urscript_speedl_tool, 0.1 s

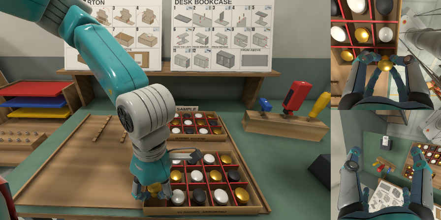R 287 -164 220, 42 91 -1, -72 34 60, 126, tips 0 -73 123, 72 0 123, 0 72 123, -72 0 123. L -26 324 176, 1 100 -1, 71 -1 -71, 29, tips 0 20 123, 23 0 123, 0 -22 123, -20 0 123. Base. Head 37 32. Camera 404, 0 53 85, 100 0 0

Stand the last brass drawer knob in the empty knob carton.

speedl(in_tool([0.000, 0.000, 0.000, 0.00, 0.00, 0.00]), a=5) # right
rq_move(0) # right
set_thumb([0.000, 0.000, 0.000]) # right
set_index([0.000, 0.000, 0.000]) # right
set_middle([0.000, 0.000, 0.000]) # right
set_ring([0.000, 0.000, 0.000]) # right
speedl(in_tool([-0.008, -0.003, 0.079, 0.00, 0.00, 0.00]), a=5) # left
rq_move(226) # left
set_thumb([0.000, 0.000, 0.000]) # left
set_index([0.000, 0.000, 0.000]) # left
set_middle([0.000, 0.000, 0.000]) # left
set_ring([0.000, 0.000, 0.000]) # left
set_base([0.000, 0.000, 0.00])
set_head([0.00, 0.00])
